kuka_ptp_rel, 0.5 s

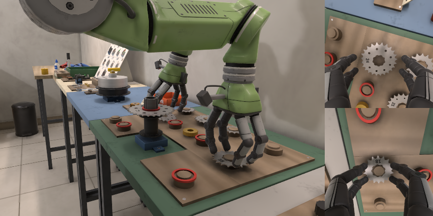R joints -2 -14 41 65 37 -113 -51, 457 -187 28, 0 0 -100, 1 100 0, 51, tips 19 -33 146, 18 34 146, -18 33 146, -18 -34 147. L joints -11 9 27 55 125 127 -20, 491 158 41, -16 20 -97, 96 26 -11, 103, tips 19 59 147, 18 -59 147, -18 -59 147, -18 60 147. Torso joints 840. Base. Camera 104 -527 245, 47 85 -25, 88 -48 1

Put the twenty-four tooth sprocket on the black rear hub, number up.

R: PTP_REL {A1 0.01, A2 -0.05, A3 0.02, A4 0.04, A5 0.01, A6 -0.01, A7 0.00}
R: GRIP(36.8)
L: PTP_REL {A1 0.30, A2 0.83, A3 -2.16, A4 -0.72, A5 1.74, A6 -2.92, A7 1.79}
L: GRIP(73.8)
L: SET_thumb({thumb_x 0.0, thumb_y -13.8, thumb_z 0.2})
L: SET_index({index_x 0.0, index_y 16.8, index_z 0.0})
L: SET_middle({middle_x 0.0, middle_y 15.9, middle_z 0.0})
L: SET_ring({ring_x 0.0, ring_y -15.4, ring_z 0.0})
